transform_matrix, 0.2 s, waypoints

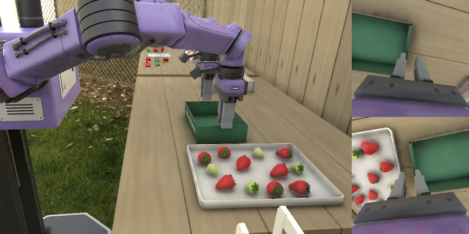R 571 -198 73, 0 0 -100, 0 100 0, 24. L 573 34 73, 0 0 -100, 1 100 0, 24. Camera 341 -865 364, 13 92 -38, 99 -13 3
right matrix: -1.000 -0.004 -0.003 0.571 -0.004 1.000 -0.001 -0.198 0.003 -0.001 -1.000 0.073; gripper: 0.024
left matrix: -1.000 0.007 -0.002 0.573 0.007 1.000 0.000 0.034 0.002 0.000 -1.000 0.073; gripper: 0.024

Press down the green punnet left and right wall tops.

right matrix: -1.000 -0.004 -0.005 0.571 -0.004 1.000 0.002 -0.199 0.005 0.002 -1.000 0.063
left matrix: -1.000 0.006 -0.002 0.572 0.006 1.000 0.000 0.034 0.002 0.000 -1.000 0.063
